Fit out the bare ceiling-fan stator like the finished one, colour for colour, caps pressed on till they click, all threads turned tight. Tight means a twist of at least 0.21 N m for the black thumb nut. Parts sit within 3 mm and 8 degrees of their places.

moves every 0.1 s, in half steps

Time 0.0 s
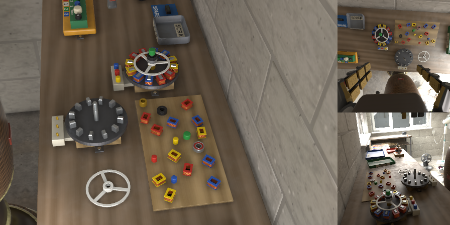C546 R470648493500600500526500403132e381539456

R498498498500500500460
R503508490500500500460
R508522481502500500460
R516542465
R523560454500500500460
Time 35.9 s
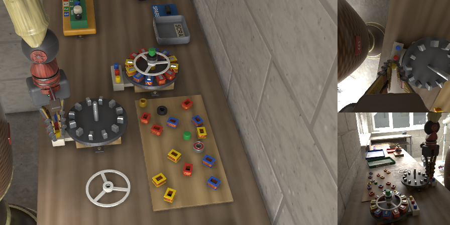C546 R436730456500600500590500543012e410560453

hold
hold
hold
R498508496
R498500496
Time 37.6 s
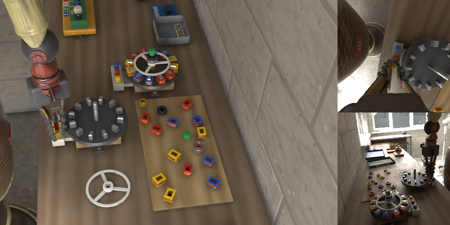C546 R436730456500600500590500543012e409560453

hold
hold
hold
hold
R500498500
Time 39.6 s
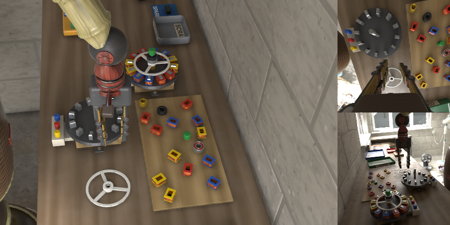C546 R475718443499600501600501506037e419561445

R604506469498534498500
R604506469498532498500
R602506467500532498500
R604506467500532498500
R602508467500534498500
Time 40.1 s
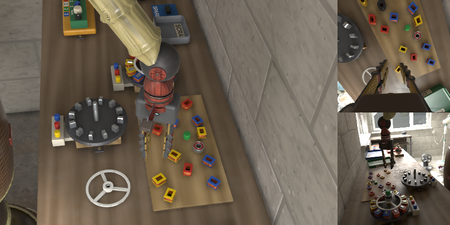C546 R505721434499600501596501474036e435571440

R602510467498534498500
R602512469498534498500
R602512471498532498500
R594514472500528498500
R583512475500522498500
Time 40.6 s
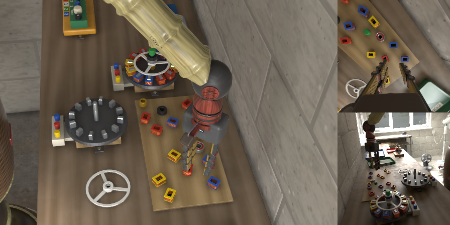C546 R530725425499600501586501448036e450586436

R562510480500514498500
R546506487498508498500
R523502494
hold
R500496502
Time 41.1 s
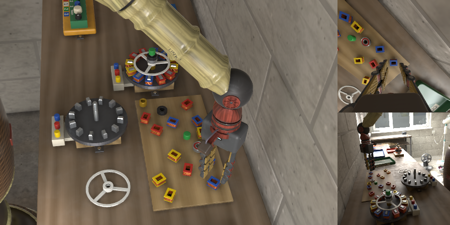C546 R539727422499600500583501444036e456594434

hold
hold
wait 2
R496494504
hold
hold
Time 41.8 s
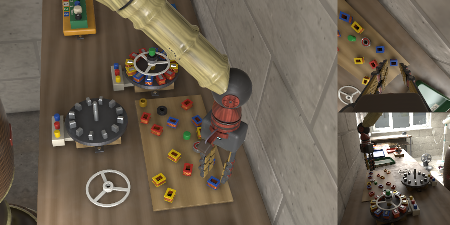C546 R539727423500600500583500444036e455594434

hold
hold
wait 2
R498510502
R498524502
R496534502
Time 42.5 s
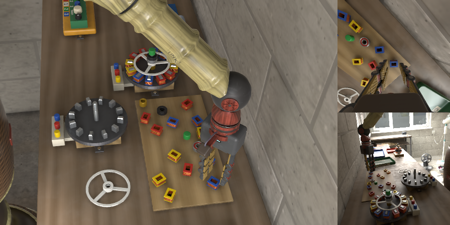C546 R539731423500600500583500444036e456596434

R498532502500500500486
R498522502
R498510502
R496502502
hold
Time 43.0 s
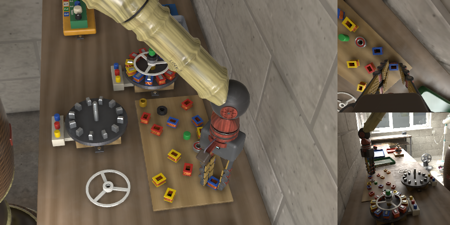C546 R539735423500600500583500444028e458599434

hold
hold
hold
R498496500500500498494
hold
R498496502500500500500
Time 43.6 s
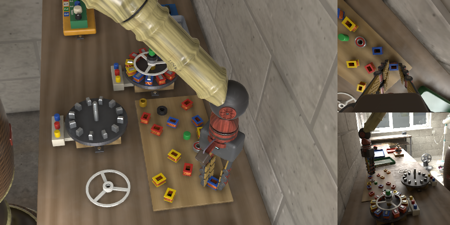C546 R539735423500600500583500444028e458599434

hold
R498496502
R492486501500502500500
R485468504500504500500
R467452511500512500500
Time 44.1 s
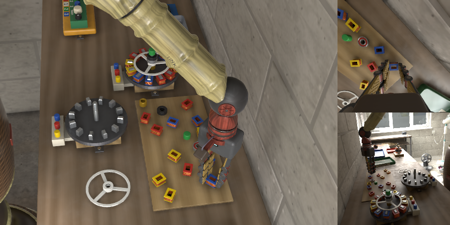C546 R537732423500600500582500442027e457597434

R441446522500524500500
R416450529500534500500
R402456536500540500500
R394466537500542502500
R389472539500544502500
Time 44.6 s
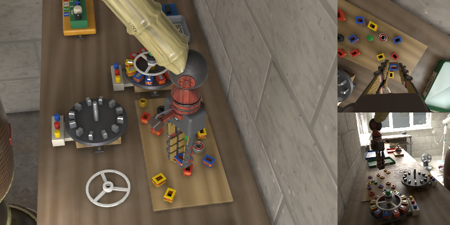C546 R518723430501600500563499422027e443579438

R389476539502544502500
R389480539502544502500
R387484538502544502500
R387486540500544502500
R387488540500544502500
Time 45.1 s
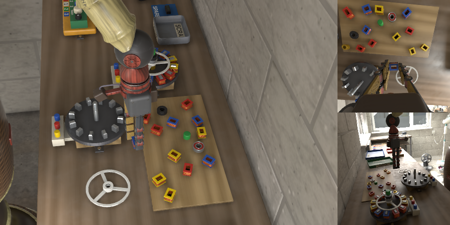C546 R487718441501600500525499403027e426565444

R387492540500544502500
R392496537502542502500
R402500534502538502500
R419504528502528502500
R439506522502516502500
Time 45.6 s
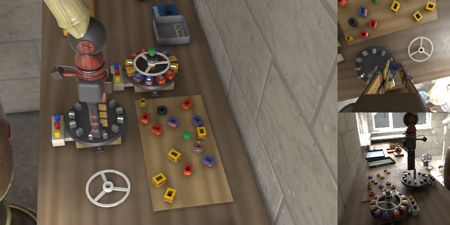C546 R463718450501600500494500400027e413558449

R461506512502508502500
R479504504
R494500499500500500500
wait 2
R498496500
hold
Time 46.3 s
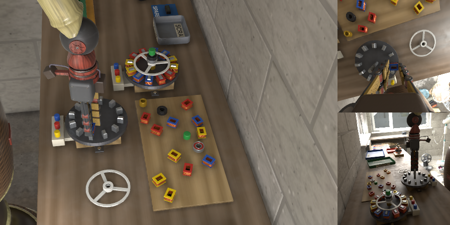C546 R460719452500600500492500400027e411557449

hold
hold
hold
hold
hold
hold
R498498498
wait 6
R498502498
R498508498
R498512498
R500514498
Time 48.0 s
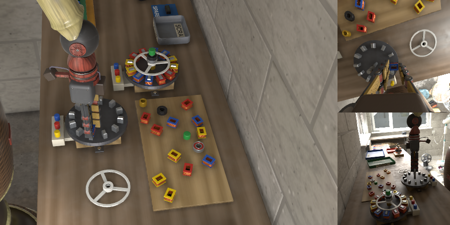C546 R460721451500600500492500400027e413558449

R500520498
R498524500
R498518500
R498510500500502500510
R498502498500502500506
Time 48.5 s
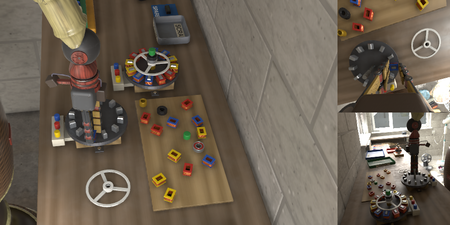C546 R460726451500600500491500400028e417562449

hold
hold
hold
R498496500
hold
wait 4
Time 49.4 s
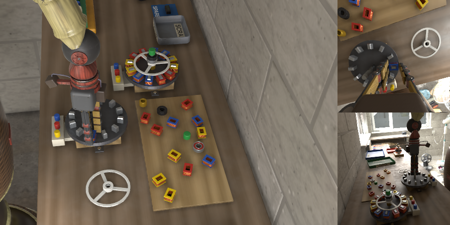C546 R460726451500600500491500400034e417562449

R498478500
R504460502
R526454517500506498500
R551466534500514500503
R577478550500522500500
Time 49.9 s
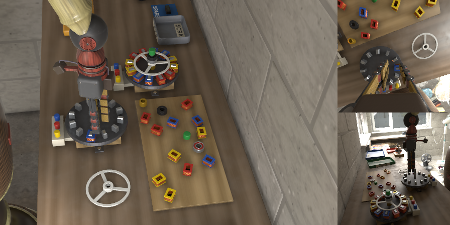C546 R467719456500600500485500401034e414559451

R589488556500528500500
R590494558500530500500
R588496558502530500500
R586498557502530498500
R587502555502530498500
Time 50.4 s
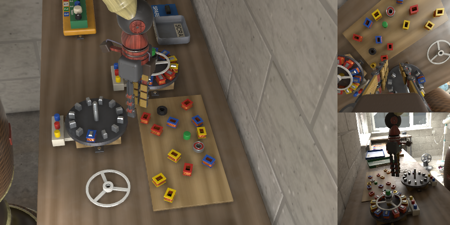C546 R490718470499600500459499409037e426565458

R587506555500530498500
R589510556500532498500
R588514558502532498500
R585516555502530498500
R579518549502526498500
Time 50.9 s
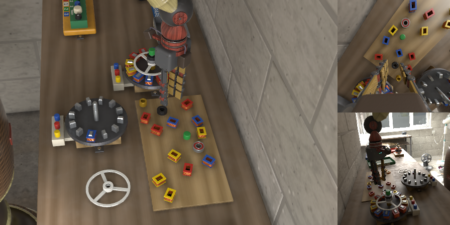C546 R513722485499600500436499423037e440577466

R568520543500522498500
R553520534500516498500
R536516522
R519508510502502498500
R506502503
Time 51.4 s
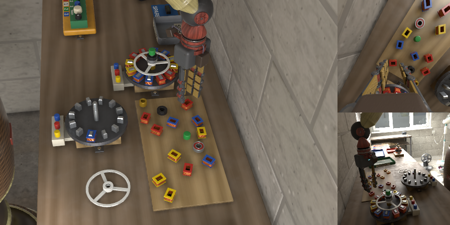C546 R524727491499600499429499429037e448587470

hold
R498496498500500498500
hold
hold
hold
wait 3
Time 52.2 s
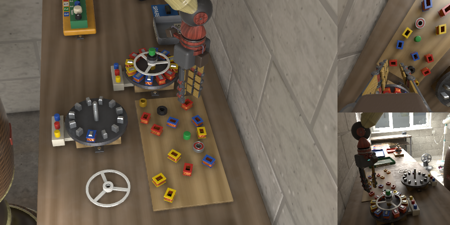C546 R524727491500600500429500429037e448587470

R500512500
R500526502
R498536500
R500532500500500500485
R498522498
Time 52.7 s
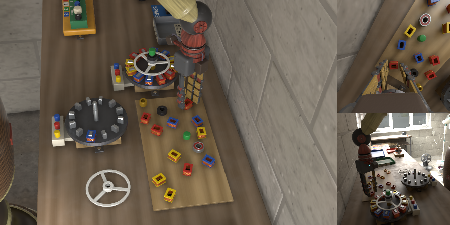C546 R524734492500600500429499429037e450591471

R498512498
hold
hold
hold
hold
hold
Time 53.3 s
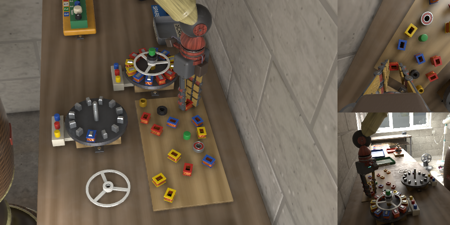C546 R524736492500600500429500429027e451593472

R491480493502508500500
R479464486502516500500
R463452472500536498500
R448452460500554500500
R437456453500568502500
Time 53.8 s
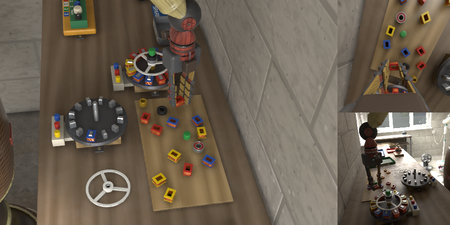C546 R516727486501600501412501453027e445583468

R431460448500574502500
R429464446500576502500
R427466446500576502500
R425470446500578502500
R423474446500578502500
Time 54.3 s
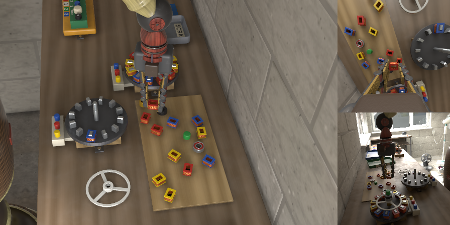C546 R497719473501600501402501518027e432570461

R423478446500578502500
R424482444500576502500
R424488444498576502500
R426494444498576502500
R427502448500570502500
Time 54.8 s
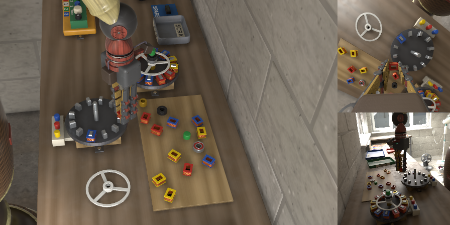C546 R478716460501600500435500576027e420561454

R435508453500562502500
R448512462500544502500
R461514472498524502500
R478510484498510500500
hold
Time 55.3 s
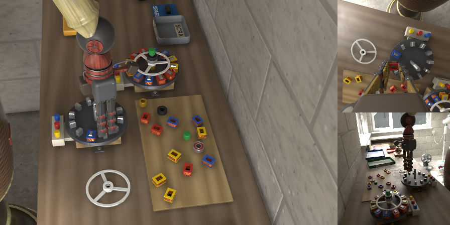C546 R468720453500600500458500591027e416560450

R496498500500500500500
R498496500
hold
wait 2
R498502500
R498508502
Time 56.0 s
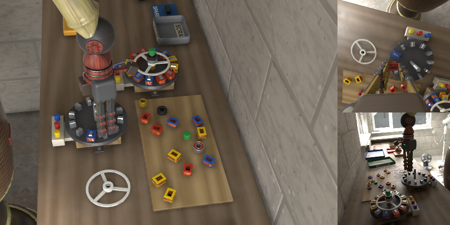C546 R468720453500600500458500591027e416560450

R498514502
R498514500
R498520498
R498522498
R498518500
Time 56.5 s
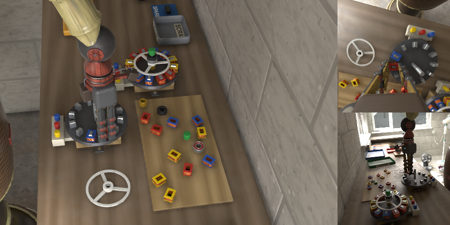C546 R468726453500600500458500591027e420563450

R498510500500500500510
R498502500500500500506
hold
hold
hold
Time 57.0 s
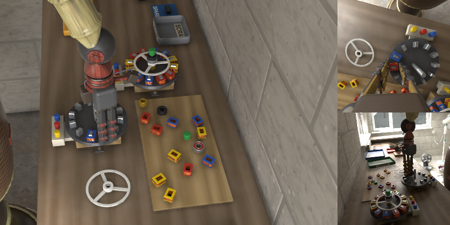C546 R468727453500600500458500591034e421564450

hold
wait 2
R498480500
R502462500500498500500
R523450508500486498500
R548454519500472500503
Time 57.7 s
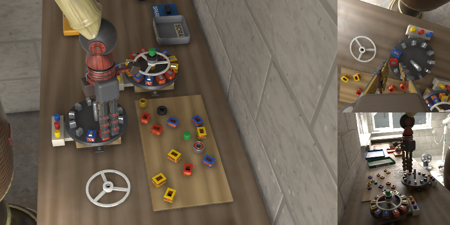C546 R470721453500600500454500589034e417561450

R573468530500458500500
R587486535500450500500
R593504538500446500500
R589514536500448500500
R577528530502450500500
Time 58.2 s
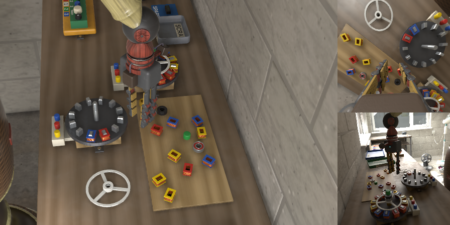C546 R491719462499600499422500563037e428566455

R564534525502456498500
R544536519502470498500
R527528511500482496500
R512516505500492498500
R502506500
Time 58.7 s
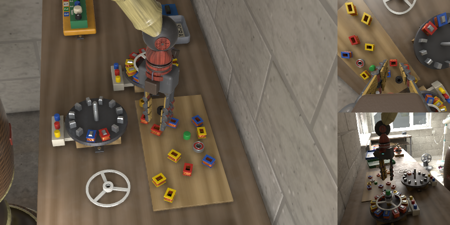C546 R502727466499600500409500542037e438575457

hold
hold
hold
R500512500
R500526500
R498534500
